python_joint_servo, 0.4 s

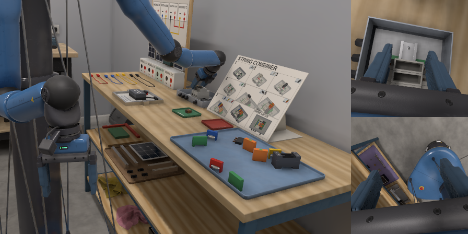R joints 11 -13 127 0 -107 -138, 359 -268 54, 11 -2 -99, -79 -61 -8, 94. L joints 74 39 49 -40 -81 -98, 114 835 70, -57 30 -76, 47 88 0, 54. Torso joints 762. Base. Camera 888 -737 472, -47 82 -32, 85 52 8
right.servo_j([0.187, -0.234, 2.211, 0.000, -1.862, -2.408])
right.gripper.move(0.094)
left.servo_j([1.286, 0.687, 0.849, -0.696, -1.412, -1.705])
left.gripper.move(0.054)
torso.move(0.762)
base.move(0.000, 0.000, 0.000)

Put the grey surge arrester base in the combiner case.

right.servo_j([0.190, -0.234, 2.210, 0.001, -1.861, -2.410])
left.servo_j([1.250, 0.582, 1.153, -0.661, -1.530, -1.694])
left.gripper.move(0.091)
